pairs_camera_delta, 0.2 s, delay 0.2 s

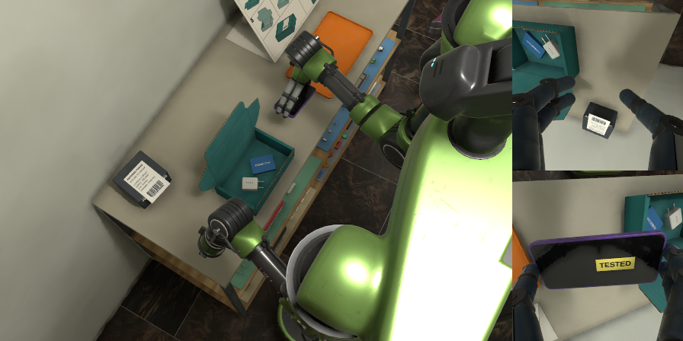R 114 -214 1570, -18 58 80, -51 64 -58, 126, tips 0 -79 143, 12 80 143, -12 79 144. L -98 154 1387, -2 -4 100, -55 83 2, 53, tips 0 35 145, 12 -35 146, -12 -34 147. Base. Camera 2325, -5 -36 -93

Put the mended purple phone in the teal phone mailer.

R: position x=-53 y=+91 z=-31 rotation rx=-3.0 ry=-1.3 rz=+0.7 thumb thumb_x=+0 thumb_y=+18 thumb_z=+7 index index_x=+0 index_y=-14 index_z=+5 middle middle_x=+0 middle_y=-15 middle_z=+6 | L: grip=+1 thumb thumb_x=+0 thumb_y=+0 thumb_z=-1 index index_x=+0 index_y=+0 index_z=+0 middle middle_x=+0 middle_y=-1 middle_z=+0 | base forward=+0 left=+0 turn_left=+0.0
